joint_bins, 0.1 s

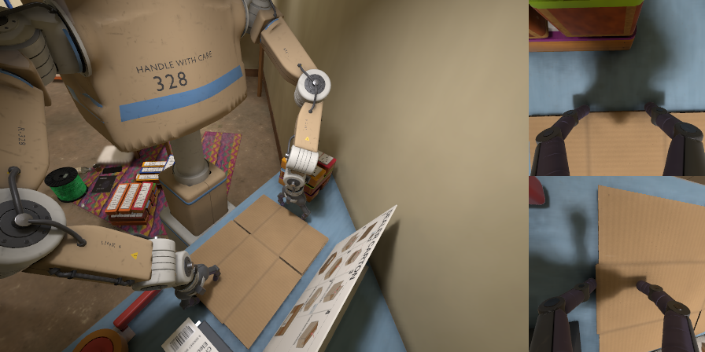R joints 66 31 -125 82 -29 -5 49, 323 -219 25, -1 25 -97, -1 97 25, 57, tips 0 -37 146, 0 36 147. L joints 63 1 -122 58 -60 -13 -25, 342 190 16, -1 21 -98, 100 1 0, 80, tips 0 49 146, 0 -48 146. Torso joints 721. Base. Camera 579 -340 741, -42 58 -70, 76 64 7

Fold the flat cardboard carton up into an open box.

129 128 128 129 127 127 129 114 128 128 128 128 128 128 128 127 128 126 128 129 128 162 128 128 128 128 128 128 128 128 128 128
